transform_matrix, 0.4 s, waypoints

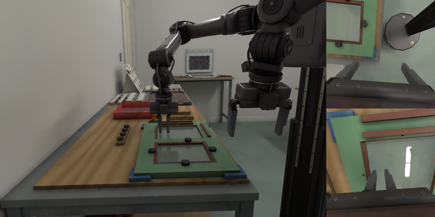R 451 -276 39, 0 0 -100, -90 43 0, 20. L 390 115 143, -9 -18 -98, -90 43 0, 110. Camera 833 484 330, -43 -87 -23, -89 45 -2
right matrix: -0.429 -0.903 0.000 0.451 -0.903 0.429 0.001 -0.276 -0.001 0.001 -1.000 0.039; gripper: 0.020
left matrix: -0.425 -0.901 -0.086 0.390 -0.883 0.434 -0.178 0.115 0.197 0.001 -0.980 0.143; gripper: 0.110

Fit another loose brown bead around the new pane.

right matrix: -0.429 -0.903 -0.001 0.425 -0.903 0.429 0.001 -0.265 -0.001 0.001 -1.000 0.061
left matrix: -0.425 -0.901 -0.086 0.390 -0.883 0.434 -0.178 0.115 0.197 0.000 -0.980 0.143
